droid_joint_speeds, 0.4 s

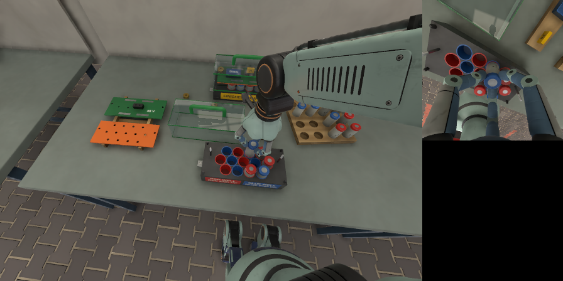R joints -22 -5 122 -5 53 114, 309 120 969, 0 0 -100, 1 -100 0, 26, tips 0 -21 146, 18 10 146, -18 10 146. Torso joints 184. Base. Camera 45 218 1417, 50 6 -86, 12 -99 0

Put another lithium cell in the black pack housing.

[0.01, 0.04, 0.03, 0.00, -0.07, 0.00, 0.92, 0.000, 0.000, 0.000, 0.000, 0.000, 0.000, 0.000, 0.000, 0.000, 0.000, 0.000, 0.000, 0.000]
